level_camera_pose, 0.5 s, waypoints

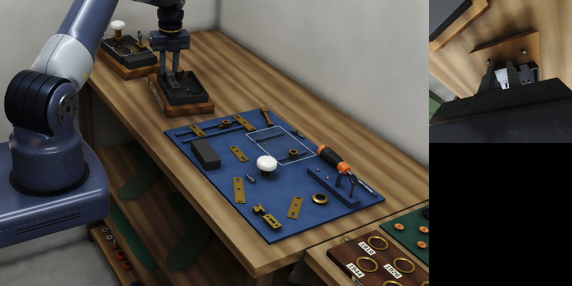R -91 698 1512, 0 100 0, 95 0 32, 25. Base. Camera 755, 4 53 85, 100 -7 0
R477675628500600500595500532025 B500500500

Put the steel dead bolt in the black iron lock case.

R477676628500600500595500532000
